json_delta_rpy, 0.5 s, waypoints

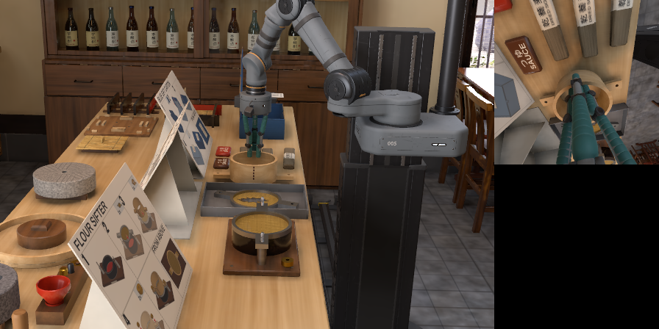R -121 -412 72, 0 -1 -100, -51 86 -1, 16. Base. Camera 2037 -394 772, -95 -2 -32, -3 100 2

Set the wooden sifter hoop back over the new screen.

{"arm": {"position": {"x": 7.0, "y": 0.1, "z": 100.0}, "rotation": {"roll": 0.3, "pitch": -0.2, "yaw": 1.1}, "grip": 0.00}, "base": {"forward": 0.2, "left": 0.0, "turn_left": 0.0}}
